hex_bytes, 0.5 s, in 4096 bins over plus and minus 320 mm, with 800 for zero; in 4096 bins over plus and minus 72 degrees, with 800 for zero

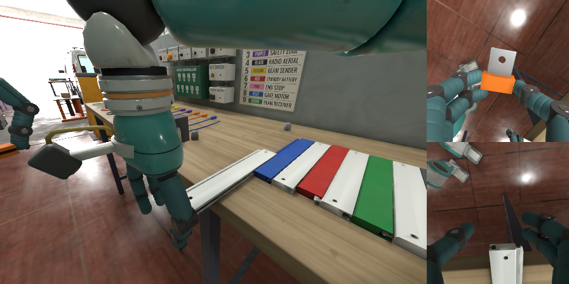R -66 177 148, 1 100 0, -68 0 74, 59, tips 0 -39 145, 12 37 146, -12 38 147. L -301 91 185, 0 100 1, 29 -1 96, 32, tips 0 26 146, 12 -26 146, -12 -20 146. Base. Head 0 24. Camera 1056, 0 41 91, 100 0 0

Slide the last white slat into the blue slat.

7557488097FF7FA80187C800800800800800800800800800800800800806802800DE6800800800800800800800800800800800800800800
